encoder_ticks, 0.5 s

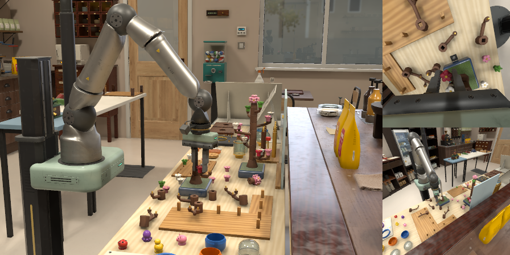R joints 17 25 14 117 -10 39 -69, 484 -44 111, 0 -1 -100, -95 31 -1, 25. Torso joints 491. Camera 740 -1422 526, -20 96 -19, 98 20 0
2245,2331,2207,3380,1936,2490,1264,25,491

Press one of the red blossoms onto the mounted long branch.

2247,2323,2211,3378,1941,2503,1261,0,491
